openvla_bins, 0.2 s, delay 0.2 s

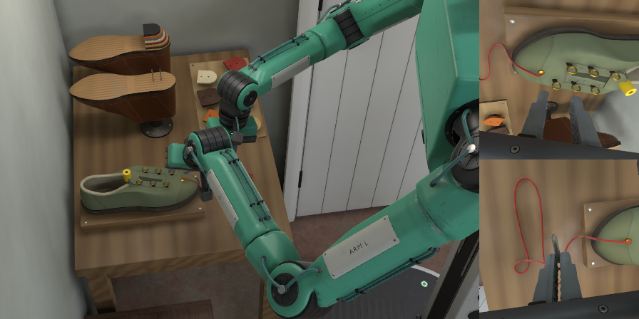R -31 7 1703, -13 77 63, -96 7 -28, 5. L -139 20 1650, -38 23 90, -93 -10 -36, 26. Base. Camera 1450, 0 -63 -78

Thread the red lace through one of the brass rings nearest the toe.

89 120 139 113 121 135 0 126 132 133 128 128 128 60 128 128 128
